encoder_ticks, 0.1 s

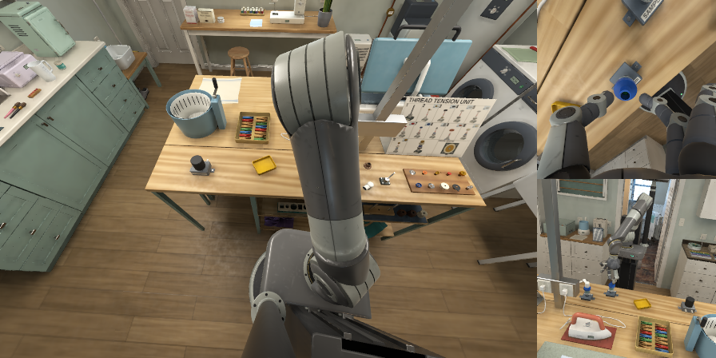R joints -47 31 -53 121 22 52 94, 510 20 139, 1 0 -100, -71 -70 0, 43, tips 0 -34 175, 30 121 160, 0 32 178, -30 121 160. Torso joints 847. Base. Camera 6 167 819, 49 8 -87, 16 -99 0
1510,2399,1450,3426,2297,2636,3117,43,0,-34,175,30,121,160,0,32,178,-30,121,160,847,0,0,2048

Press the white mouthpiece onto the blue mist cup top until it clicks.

1547,2385,1439,3422,2273,2653,3081,45,0,-35,175,30,126,156,0,33,178,-30,124,157,847,0,0,2048
